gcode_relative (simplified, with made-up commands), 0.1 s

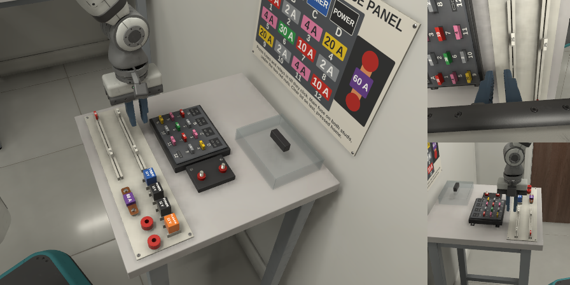R 480 -77 60, 0 0 -100, -95 33 -1, 15. Camera 153 -598 626, 51 46 -73, 70 -71 5

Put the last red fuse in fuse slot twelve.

G91 G1 X-7.4 Y20.1 Z-0.6
